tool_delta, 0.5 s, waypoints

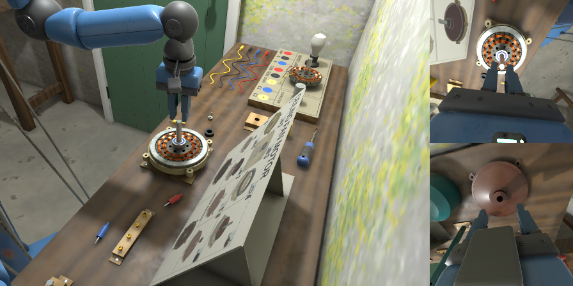R -32 488 -60, 0 100 1, -39 1 -92, 64. L -53 443 614, 0 100 0, -98 0 21, 20. Base. Camera 1395, 5 65 76, 100 -8 0

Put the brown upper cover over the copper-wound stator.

R504502505500501500500 L500501500500500500500 B500500500
